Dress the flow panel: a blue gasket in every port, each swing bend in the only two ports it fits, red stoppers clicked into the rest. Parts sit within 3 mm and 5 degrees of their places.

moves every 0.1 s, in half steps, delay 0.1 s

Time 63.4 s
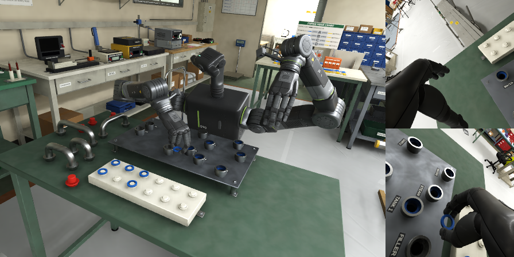C526 R500612455500600499585500448025t515527624i524566625m506567625r490541557l478541552e431588523 L568569431500600500545500589096t515512623i521394624m504394625r487393622l472396602e633575468

R557494626502454500500e485502517
R557498626502454498500e489506510
R557506626502452498500i499495499r499501499e496510501
R556510620502454500500e497512496
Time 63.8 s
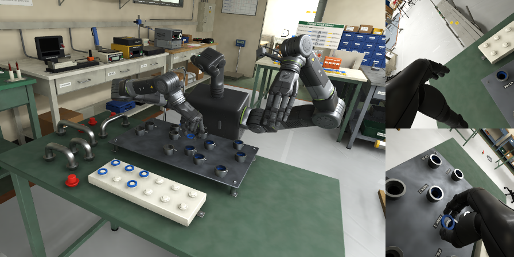C526 R511612479500600499597500477025t515527624i524566625m506567625r490541557l478541551e429589526 L568569431500600500545500589096t515512623i521394624m504394625r487393622l472396602e633575468

R550514607502460500500e503510491
R541514591502466500500e506508489
R526518561502478500500
R514518536502488498500
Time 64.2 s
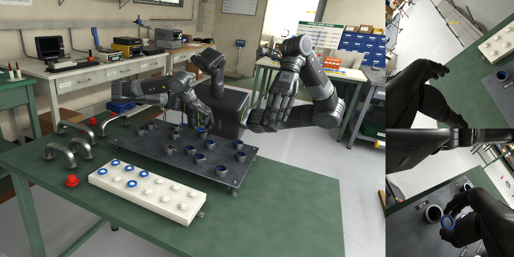C526 R521615499500600500600500503025t515527624i524566625m506567625r490542556l478542551e430590525 L568569431500600500545500589096t515512623i521394624m504394625r487393622l472396602e633575468

R507512517t499509498i499496499m501494498r500501500
hold
hold
Rt500510498
